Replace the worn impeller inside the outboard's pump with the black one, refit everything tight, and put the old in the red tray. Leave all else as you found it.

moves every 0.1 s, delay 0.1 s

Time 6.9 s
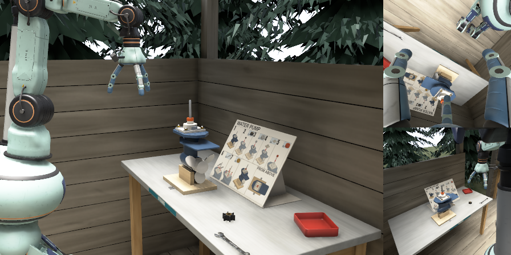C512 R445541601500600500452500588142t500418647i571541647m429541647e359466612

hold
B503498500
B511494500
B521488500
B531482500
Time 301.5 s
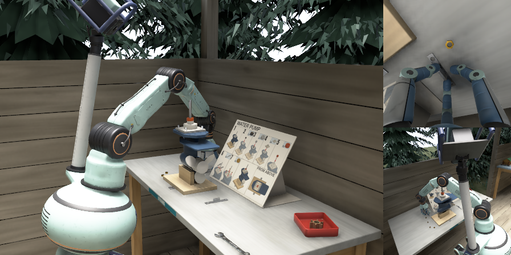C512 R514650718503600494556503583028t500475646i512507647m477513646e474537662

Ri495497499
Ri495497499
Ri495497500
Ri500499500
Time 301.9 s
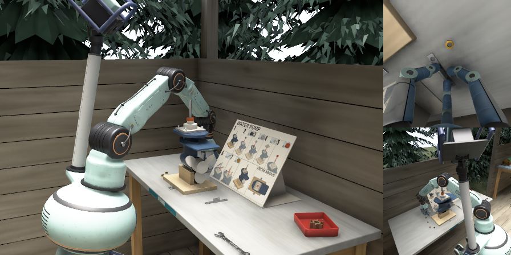C512 R514650718503600494556503583023t500475646i506504647m477513646e474537662

Rt500504499i497498498m505497499
Rt500508498i493496495m509495497
Rt500509497i491495494m511494496
Rm509493496
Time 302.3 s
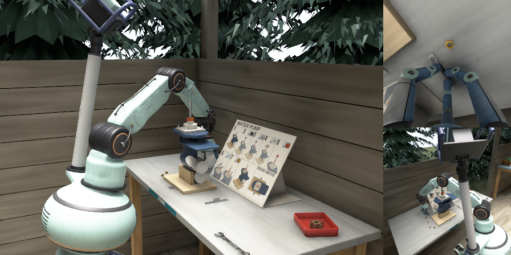C512 R514650718503600494556503583015t500478646i501501644m481513646e474537662

Rt500508497m508491496
Ri496498498
hold
hold
R500495500t500506498i498499499m506491497
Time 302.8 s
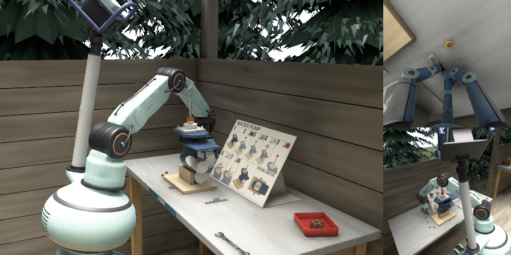C512 R514650718503600494556503583014t500479646i499500643m481513646e474537662

R500491500t500505498i499500500m504492497
R499488500
R498487500
R495480499
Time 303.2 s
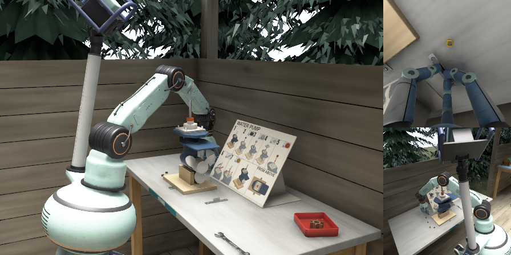C512 R514646718503600494556503583015t500478646i500500643m480512646e473535661

R490470499
R484458498
R479449496
R477443496t500507498i498499499m507492497
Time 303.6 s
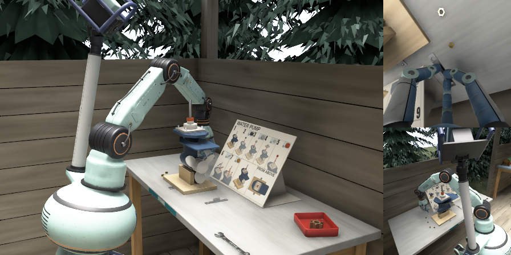C512 R509631718504600494556503583015t500478646i499500643m480512646e468527657

R477441495t500508497i497499498m508491496
R477440493i496498497m509490495
R478442489
R479443484i497499498
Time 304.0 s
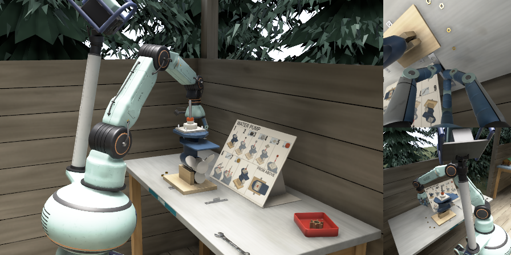C512 R499605715504600494556503583015t500478646i499499643m480512646e459514647

R480444476
R483454463
R487464451
R492477447
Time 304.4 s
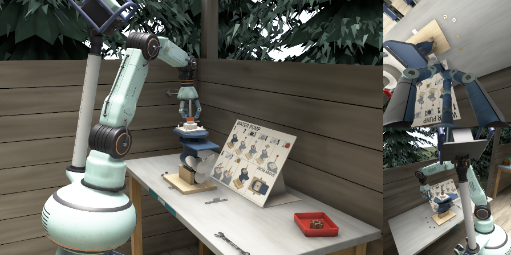C512 R491583702504600494556502583015t500478646i499500642m480512646e450503632

R495488449
R497494459499500501500i498499499
R498497472
R499499486
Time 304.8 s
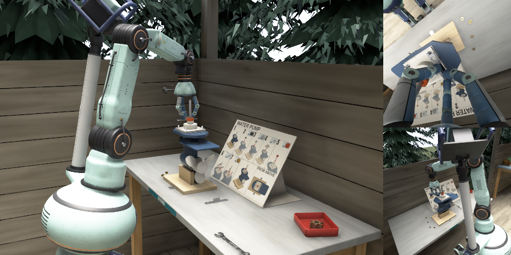C512 R489578682503600495556503583015t500478646i499500643m480512646e441496615

hold
R500500500
hold
hold
R499503500498500499500t500509496i499500499m509489495
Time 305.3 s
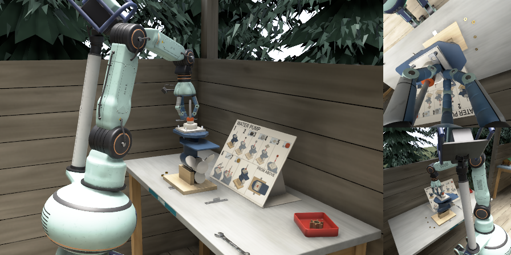C512 R489578680503600494556503583015t500478646i499500643m480512646e440496612

R498506501496499498500
R498506501
R499505500
R501504498
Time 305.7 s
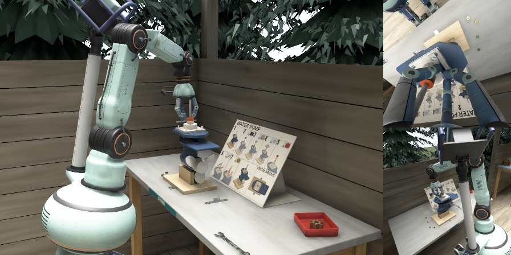C512 R488580680505599490555505583015t500479646i499500643m480512646e441496614

R501503498
R501502499
hold
R500501500
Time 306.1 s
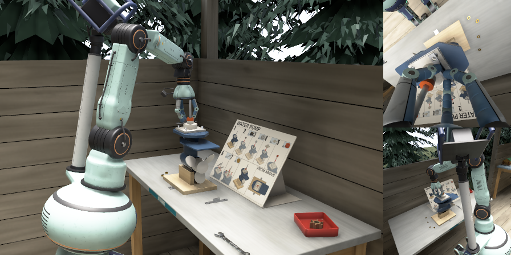C512 R488581679505599490555505583015t500479646i499500643m480512646e441496614

R500502500
R500503500
R500504499t500508497i500499500m508490495
R500503500
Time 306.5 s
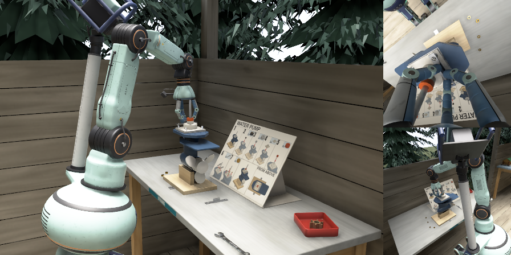C512 R488582679505599490555505583015t500479646i499500643m480512646e441496614

R500501500
hold
hold
R500503500
R500506500
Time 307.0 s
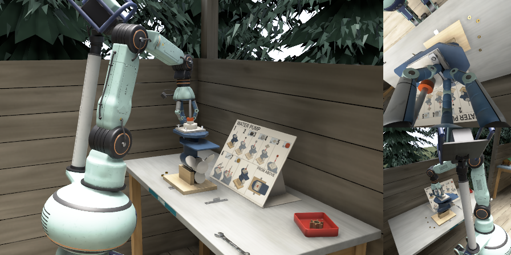C512 R488583679505599490555505583014t500478646i500500643m480512646e441496614

R500506500
R500505500
Ri499501500m508489495
hold
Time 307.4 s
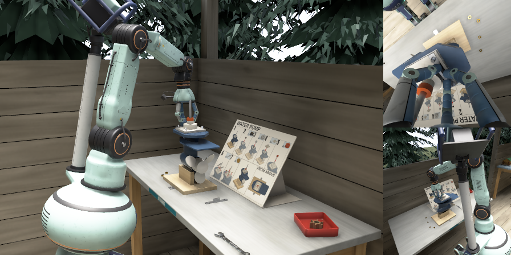C512 R488585679505599490555505583014t500478646i500500643m480512646e441496615

hold
Rt500504499m504495498
Rt500501500i500499500m501500500
Rt500498500i502500500m498501500
Rt500496500i504502500m496502500
Rt500489500i516509502m491505500
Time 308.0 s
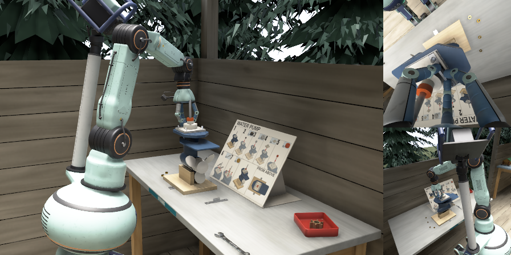C512 R488585679505599490555505583017t500477647i500500643m478513646e441496615

Rt500487500i524513503m490505500
Rt500492500i521512503m495502500
Rt500497500i514508502
Rm501500500
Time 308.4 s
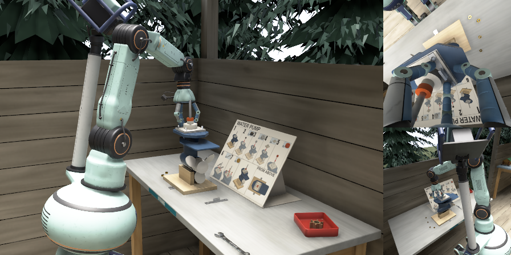C512 R489585679505599490555505583046t500466646i522513646m470517646e441496615

Rt500501500i502501500
Rt500504499i496497498m506497499
Rt500507498i491495496m510495497
Rt500508498i490494496m510494497
